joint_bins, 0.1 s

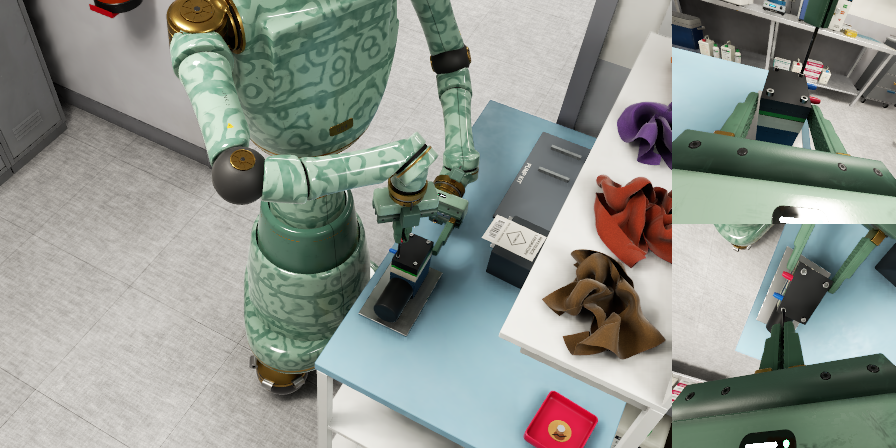R joints 82 21 -93 97 110 -102 131, 432 -56 189, 0 0 -100, 39 92 0, 3. L joints 7 24 -37 94 109 -31 104, 414 14 100, 45 -87 -19, -89 -46 -1, 63. Torso joints 431. Base. Camera 1084 -664 1296, -52 36 -77, 56 83 1

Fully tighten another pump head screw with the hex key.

127 128 131 128 129 125 108 0 128 128 128 128 128 128 128 146 128 128 128 128
